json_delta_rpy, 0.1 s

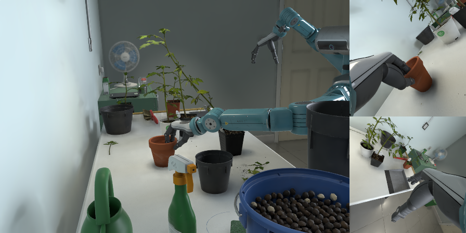R 539 16 352, 0 0 -100, 100 0 0, 96, tips 15 -12 123, 21 106 124, 4 106 125. L 621 614 88, 47 4 -88, -88 -8 -47, 4, tips 15 -35 124, 23 -53 125, 4 -55 126. Camera -123 1473 484, 63 -74 -24, -77 -64 -4

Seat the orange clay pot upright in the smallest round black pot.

{"left": {"position": {"x": -0.6, "y": 0.0, "z": 2.1}, "grip": 0.00, "thumb": {"thumb_x": -0.3, "thumb_y": 3.0, "thumb_z": 2.0}, "index": {"index_x": -0.5, "index_y": -2.1, "index_z": 1.4}}}
